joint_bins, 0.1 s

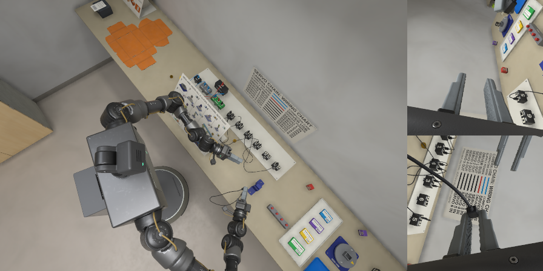R joints 66 65 -116 110 31 4 -48, 537 -259 1113, 67 72 -18, -17 38 91, 12. L joints 51 19 -88 101 18 -28 -36, 567 -106 1145, 63 -76 -12, -12 5 -99, 28. Torso joints 929. Base. Camera 222 -220 2284, 19 27 -94, 91 -41 6

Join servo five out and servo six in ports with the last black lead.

122 122 132 126 135 120 138 0 125 125 127 125 131 127 125 65 128 128 128 128
